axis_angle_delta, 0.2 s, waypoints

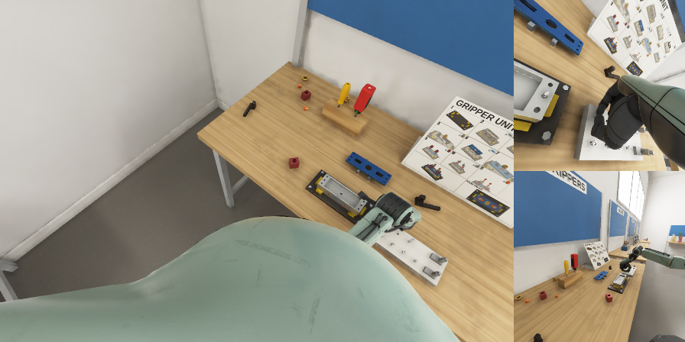R 476 -371 29, -20 -10 -98, 69 -72 -7, 0, tips 22 44 129, 26 63 131, 8 52 85, -13 48 75. Base. Camera 95 16 887, 49 12 -86, 24 -97 0

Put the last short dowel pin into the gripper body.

position: 0.0 0.0 0.0; gripper: 0.0; thumb: 0.1 0.5 -0.3; index: 0.1 -0.5 -0.3; middle: 0.0 0.0 -0.4; ring: 0.0 0.0 -0.3
base: 0.0 0.0 0.0
